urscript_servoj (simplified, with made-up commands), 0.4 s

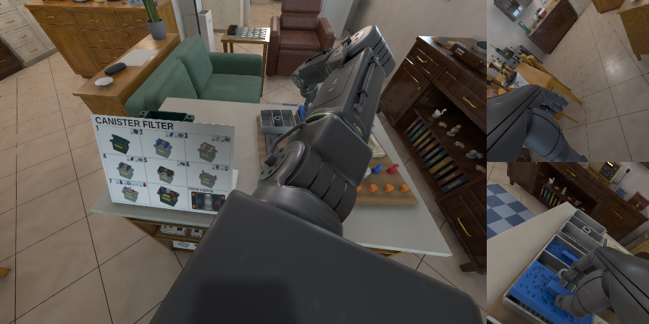R joints 31 105 -81 63 93 -60 124, 130 -802 916, 17 -9 -98, -89 -44 -12, 7, tips 12 29 104, 19 48 105, 5 49 105, -8 36 47, -19 36 43. L joints -19 135 38 104 109 -59 44, 514 241 1244, 0 0 -100, -100 0 0, 81, tips 13 10 103, 18 -89 104, 3 -90 105, -11 -90 102, -24 -88 86. Torso joints 740. Base. Head -63 52. Camera 86 -70 1404, 28 -55 -78, -89 -45 0
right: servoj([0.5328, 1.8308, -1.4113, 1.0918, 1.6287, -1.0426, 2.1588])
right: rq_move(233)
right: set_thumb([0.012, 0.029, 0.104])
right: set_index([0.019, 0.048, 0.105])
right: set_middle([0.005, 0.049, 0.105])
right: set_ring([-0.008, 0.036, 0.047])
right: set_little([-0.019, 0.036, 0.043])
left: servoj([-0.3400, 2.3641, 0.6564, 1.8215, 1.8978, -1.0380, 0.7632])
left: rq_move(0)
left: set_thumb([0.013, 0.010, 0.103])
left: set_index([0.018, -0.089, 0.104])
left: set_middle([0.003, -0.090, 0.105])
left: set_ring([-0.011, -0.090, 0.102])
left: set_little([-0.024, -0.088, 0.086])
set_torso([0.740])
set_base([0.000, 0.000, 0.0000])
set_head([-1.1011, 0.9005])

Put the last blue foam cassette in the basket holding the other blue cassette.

right: servoj([0.4904, 1.7075, -1.3174, 0.9777, 1.4969, -1.1956, 2.1494])
right: rq_move(255)
right: set_thumb([0.014, 0.046, 0.098])
right: set_index([0.018, 0.038, 0.102])
right: set_middle([0.005, 0.041, 0.101])
right: set_little([-0.018, 0.036, 0.043])
left: servoj([-0.3391, 2.3637, 0.6562, 1.8224, 1.8975, -1.0382, 0.7637])
set_head([-1.0993, 0.9006])
